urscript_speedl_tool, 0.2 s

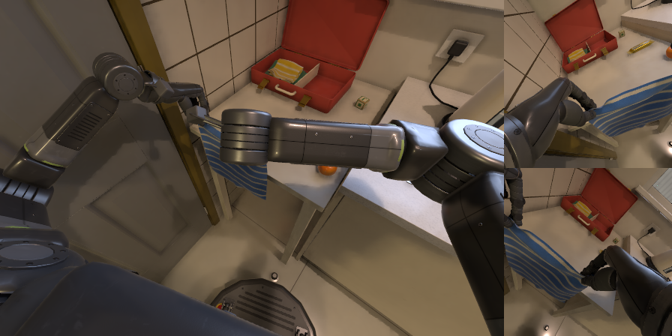R 15 380 333, -3 99 16, 45 -13 88, 0, tips 14 41 126, 23 49 125, 7 50 125, -10 43 56, -22 41 51. L -142 382 454, 25 97 0, -55 14 -82, 0, tips 15 -36 125, 25 -49 125, 8 -49 126, -10 -43 56, -22 -42 51. Base. Head 19 50. Camera 1351, -1 80 59, 100 2 0

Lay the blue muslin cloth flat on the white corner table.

speedl(in_tool([-0.005, -0.015, 0.069, 0.00, 0.00, 0.00]), a=5) # right
rq_move(253) # right
set_thumb([0.000, 0.000, 0.000]) # right
set_index([0.000, 0.000, 0.000]) # right
set_middle([0.000, 0.000, 0.000]) # right
set_ring([0.000, 0.000, 0.000]) # right
set_little([0.000, 0.000, 0.000]) # right
speedl(in_tool([-0.011, 0.013, 0.068, 0.00, 0.00, 0.00]), a=5) # left
rq_move(255) # left
set_thumb([0.000, 0.000, 0.000]) # left
set_index([0.000, 0.000, 0.000]) # left
set_middle([0.000, 0.000, 0.000]) # left
set_ring([0.000, 0.000, 0.000]) # left
set_little([0.000, 0.000, 0.000]) # left
set_base([0.000, 0.000, 0.00])
set_head([0.00, 0.00])
